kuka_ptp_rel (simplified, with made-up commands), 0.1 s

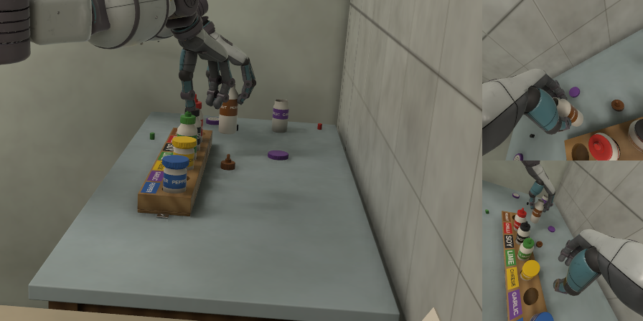R joints 113 35 -86 110 75 -57 22, 678 70 216, 0 1 -100, 56 83 0, 46, tips 21 25 153, 34 91 154, 9 91 155. L joints 56 69 -28 121 45 -81 55, 664 417 157, 1 1 -100, -96 -28 -1, 40, tips 21 -28 153, 33 -88 155, 9 -89 154. Torso joints 454. Base. Camera 1040 -1432 554, -17 94 -29, 98 20 7

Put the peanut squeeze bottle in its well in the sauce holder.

R: GRIP(45.9)
L: PTP_REL {A1 -2.84, A2 3.67, A3 1.25, A4 2.47, A5 1.09, A6 2.05, A7 2.21}
L: GRIP(25.2)
